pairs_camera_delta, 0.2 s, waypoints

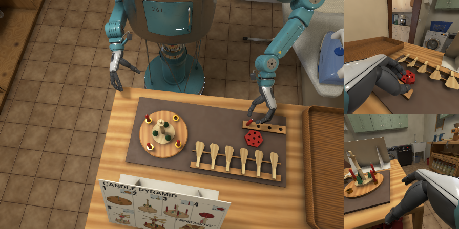R -193 -156 1066, 58 68 44, -64 72 -28, 96, tips 15 -12 123, 21 106 124, 4 106 125. L 343 12 982, -47 72 51, -72 -65 25, 28, tips 15 -26 124, 24 -68 125, 6 -69 125. Base. Camera 1034, -3 -33 -94

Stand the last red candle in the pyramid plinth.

R: position x=+0 y=+0 z=+0 | L: position x=-6 y=+10 z=+7 rotation rx=-0.1 ry=+0.0 rz=-0.1 grip=-3 thumb thumb_x=+0 thumb_y=-4 thumb_z=-1 index index_x=+0 index_y=+2 index_z=-1 middle middle_x=+0 middle_y=+2 middle_z=-1
